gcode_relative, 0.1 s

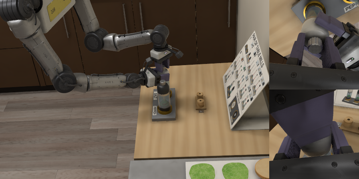R 473 152 982, 70 69 -18, 70 -72 0, 55. L 472 153 1023, 0 0 -100, -48 -88 0, 34. Base. Camera 998 -1519 2127, -31 76 -57, 95 30 -11

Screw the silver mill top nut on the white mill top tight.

T1 G91 G1 X0.0 Y0.0 Z0.0 A0.0 B0.0 C0.0 S44.6
T2 G91 G1 X0.0 Y0.0 Z0.0 A0.0 B0.0 C0.0 S1.6
